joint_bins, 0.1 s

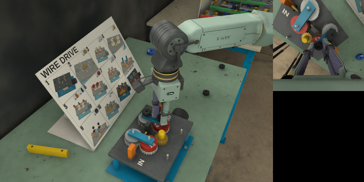R joints 78 111 -70 124 -62 94 7, 578 -60 962, 0 0 -100, 69 -72 0, 23. Torso joints 613. Base. Camera 401 397 1467, 38 -66 -65, -87 -49 0

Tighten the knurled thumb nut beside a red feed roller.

128 127 128 128 127 129 175 0 129 128 128 128
